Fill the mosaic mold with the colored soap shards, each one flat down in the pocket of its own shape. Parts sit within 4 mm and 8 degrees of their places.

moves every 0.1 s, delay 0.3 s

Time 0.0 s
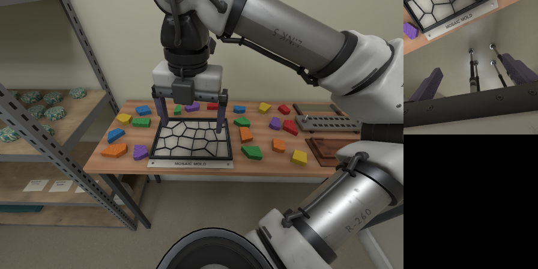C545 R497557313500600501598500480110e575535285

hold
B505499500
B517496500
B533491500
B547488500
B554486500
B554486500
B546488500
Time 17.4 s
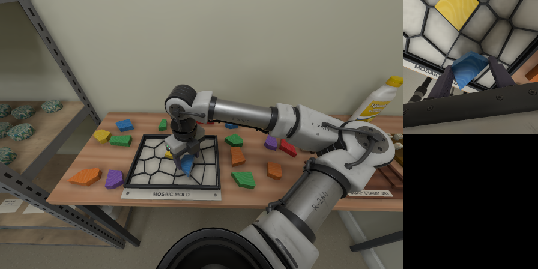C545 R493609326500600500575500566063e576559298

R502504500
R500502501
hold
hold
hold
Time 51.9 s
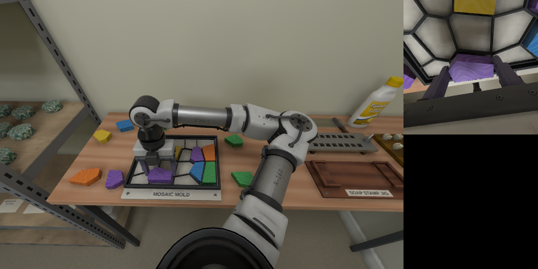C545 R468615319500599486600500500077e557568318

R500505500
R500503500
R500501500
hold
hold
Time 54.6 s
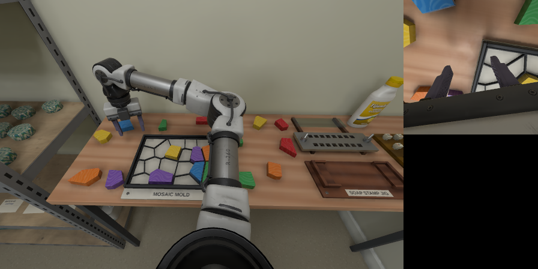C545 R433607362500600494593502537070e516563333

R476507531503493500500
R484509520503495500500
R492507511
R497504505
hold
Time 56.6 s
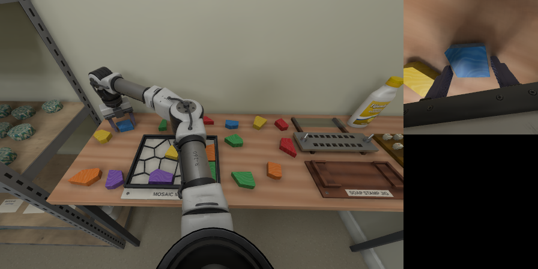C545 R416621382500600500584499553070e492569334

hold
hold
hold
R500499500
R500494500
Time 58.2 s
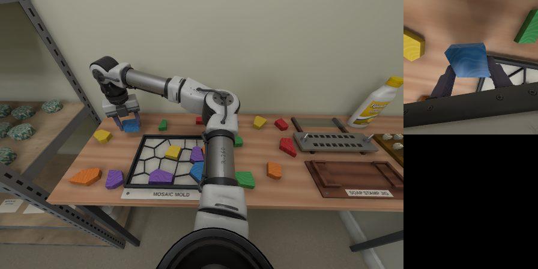C545 R433606365500600501594500534058e514562333

R538500463499514500500
R538501463499514499500
R538502463499513499500
R537503463499513500500
R535505465499513500500
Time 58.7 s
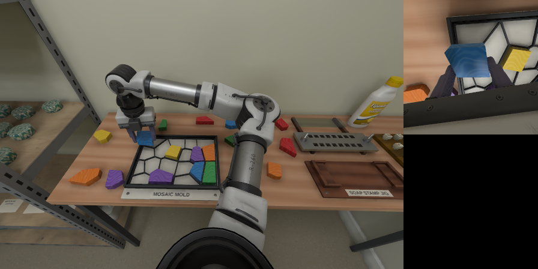C545 R452605347500600501599500511058e537561328

R531507470499511500500
R522508479499508500500
R513508487499505500500
R505507494
R502505498
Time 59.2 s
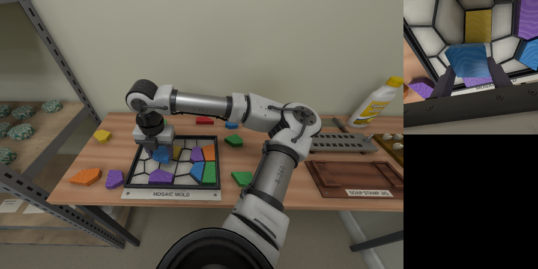C545 R469608330500600501599500490058e556562318

R500503500
hold
hold
hold
R500503500
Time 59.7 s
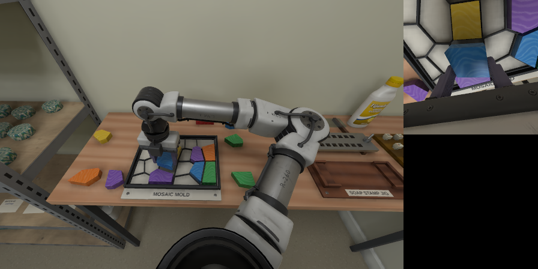C545 R471610328500600500599500487058e560563315

R500506500501500500500
R501510500
R501512500
R500512499
R500509500
R500507500
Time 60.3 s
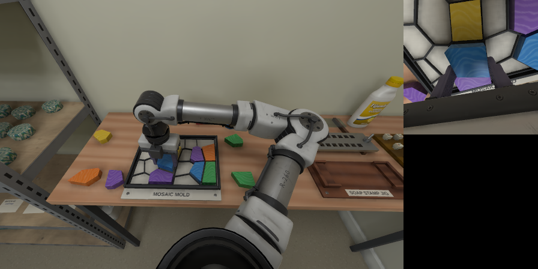C545 R472613328500600501599500487058e560564315

R500506500
R500505500
R500503500
hold
hold
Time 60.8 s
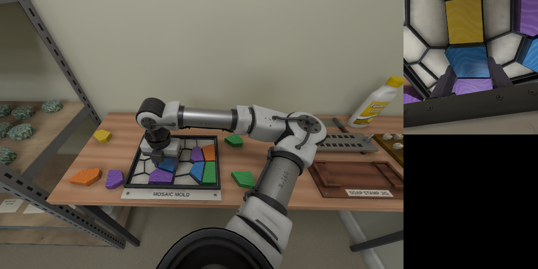C545 R472618328500600501599500487058e561567315

R500500500500500500510
R500500500500500500505
hold
hold
hold
hold
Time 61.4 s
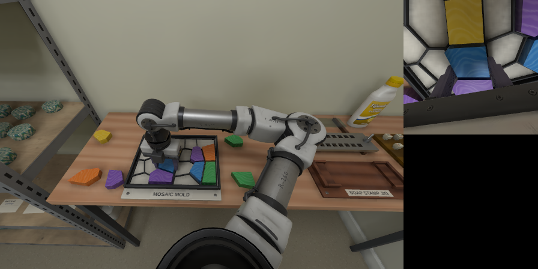C545 R472618328500600501599500487065e561567315

R500499500
R500493500
R501486503500501500500
R507480516500509500500
R514479531500518500483
R520482545500526500500
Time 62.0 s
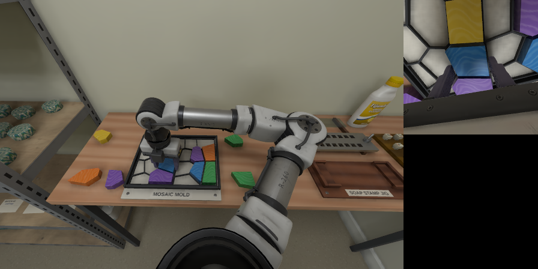C545 R472616328500600501599500487063e561566315

R524488553500531500500
R526493557500533500500
R527496558501533500500e501499499
R527498558501533500500
R527500558501534500500
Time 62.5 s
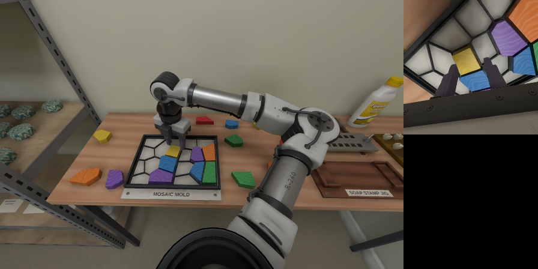C545 R481608347500600500587500450046e563561313

R527501559501534500500
R526502558501533500500
R524505554501531500500
R521507548501527499500
R515508535501520499500
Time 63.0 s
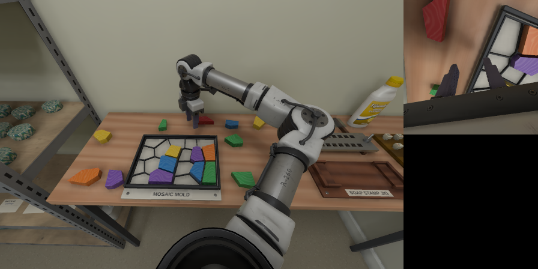C545 R495607376500600500544500410046e561560314

R509508521501512500500
R504506509501505500500
hold
hold
R499500500500500500500
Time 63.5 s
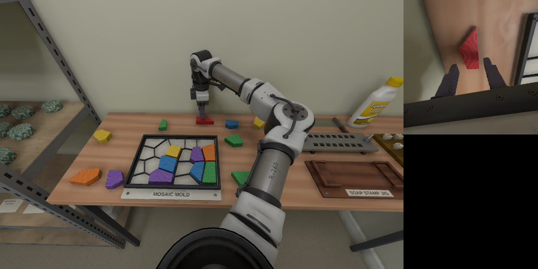C545 R503611393500600500510500401046e554561319

hold
R500501500
R500504499
R500509498
R500513498
R500515499
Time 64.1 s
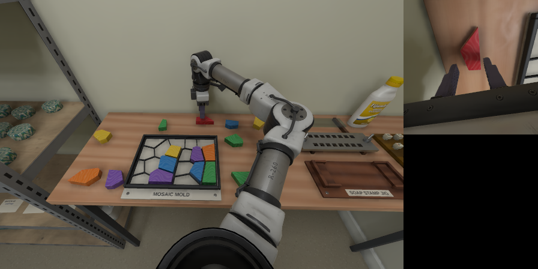C545 R503611394500600500509500400046e553562320

R500514499
R500511499
R500507500
R500504501
hold
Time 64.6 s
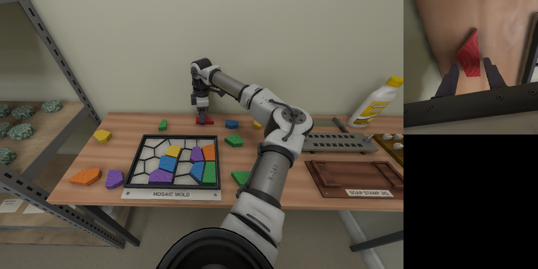C545 R503618393500600500509500400046e554565319

R500501500
R500500500500500500485
hold
R500500500
hold
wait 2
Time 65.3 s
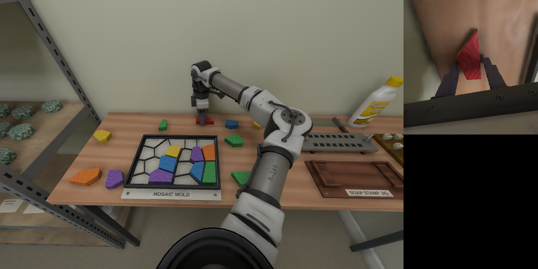C545 R503620393500600500509500400046e555566319

R500499500
R500494500
R500487499
R498478492
R496472483
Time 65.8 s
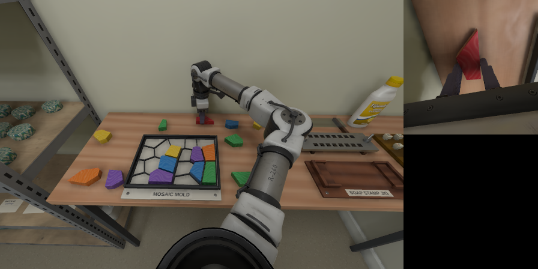C545 R503619393500600500509500400034e555566319

R493474469
R491481457
R490489449
R489492447
R488495447e518497483
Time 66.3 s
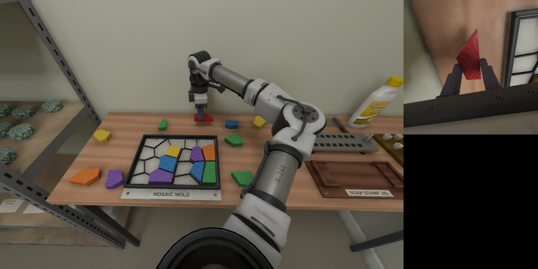C545 R501608384500600501509501400034e557560317

R488496447498500500500e516500485
R489498447e515499485
R489499447
R489500447
R488501447
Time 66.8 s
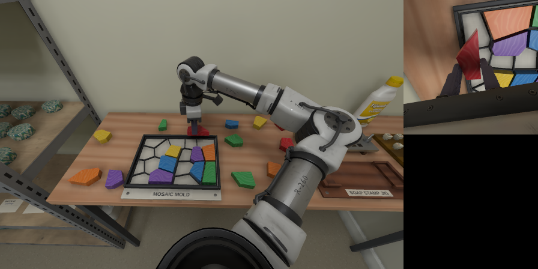C545 R495604358500600500509500400034e567557307

R488502447499501501500
R488503447
R490505450
R491507456499500500500
R493509469
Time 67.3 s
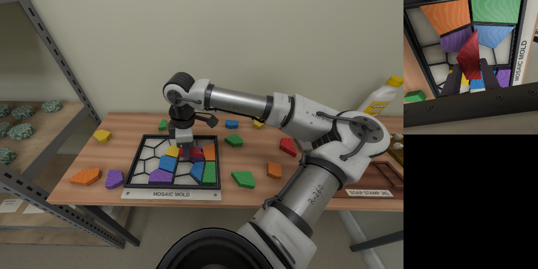C545 R489605332500600501508501400034e573555300

R496508482
R498507493
R499504498
R500502500
R500501500
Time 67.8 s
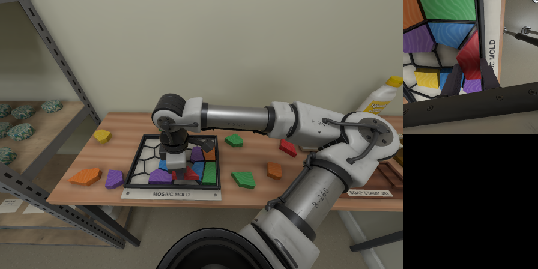C545 R486608316500600500508500400034e574554298

hold
R500500500
hold
R501503500
R501507501
R501510501
R500511500501500500500
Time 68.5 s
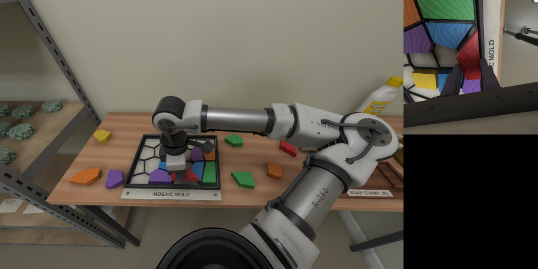C545 R486609315500600500508500400034e574554299

R500511500
R500510500
R500508500
R500506500
R500504500
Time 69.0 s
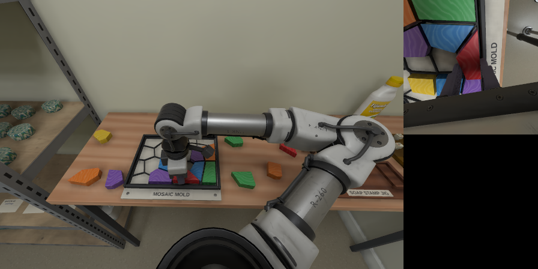C545 R486613316500600501508501400034e575556299

R500503500
hold
hold
R500501500500500500510
R500501500500500500505
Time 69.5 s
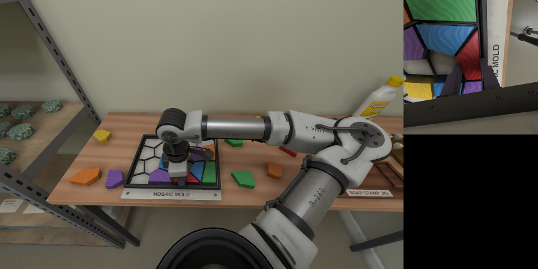C545 R486617316500600501508501400034e575558299

hold
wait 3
R500497500
R500491500
R509484503500505500500
R525481509500513500500
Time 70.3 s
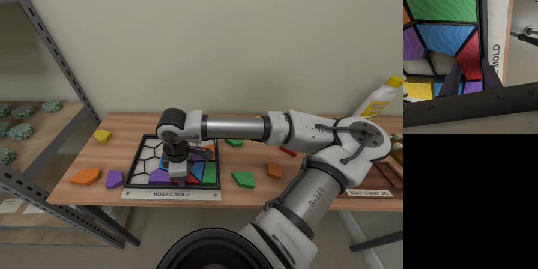C545 R486617316500600501508501400039e575557299

R540482515500520500522
R550487518500525500500
R555491520500528500500
R557494520500529500500e521505455
R557495520500529500500
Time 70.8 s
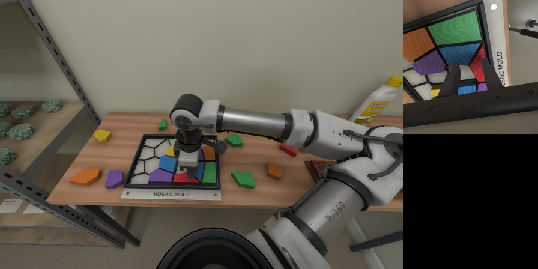C545 R495610319500600501492501400039e580555290

R557497520500528500500
R557498521500528499500
R558499521500529499500
R557499521500529499500
R558500520500529500500
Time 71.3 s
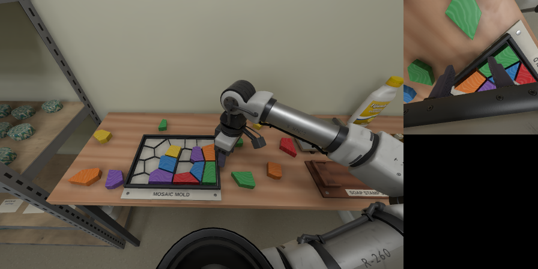C545 R526606329499600500441500419061e590557268

R557500520500528499500
R558501521500529499500
R557502521501529499500
R557503521501529499500
R555505520500527499500
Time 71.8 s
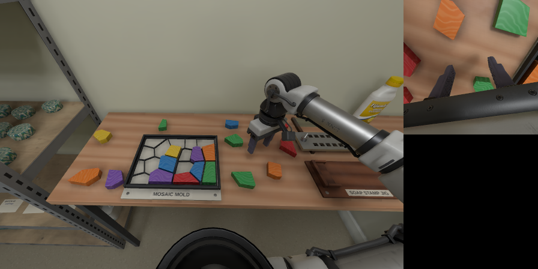C545 R556606339500600500409499458061e592556258

R551507519500525499500
R540509515501520500500
R526509510501513500500
R513507506500506499500
R504503503500502499500
